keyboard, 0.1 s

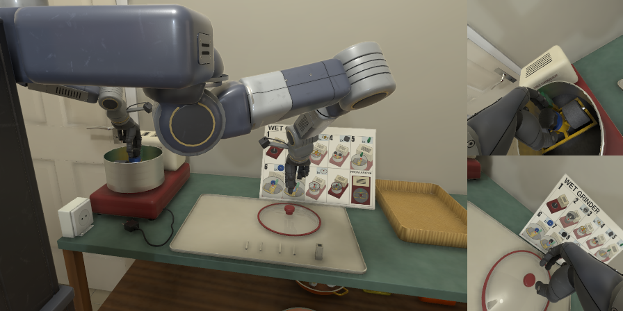R 189 412 898, 0 100 0, 17 0 98, 30, tips 15 24 124, 24 69 125, 6 69 125, -10 40 66, -22 39 60. L -348 336 1018, 0 100 -1, 2 -1 -100, 53, tips 15 -13 124, 23 -81 126, 7 -80 126, -10 -40 66, -21 -39 60. Base. Camera 542, 0 32 95, 100 -1 0

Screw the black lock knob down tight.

L> q11
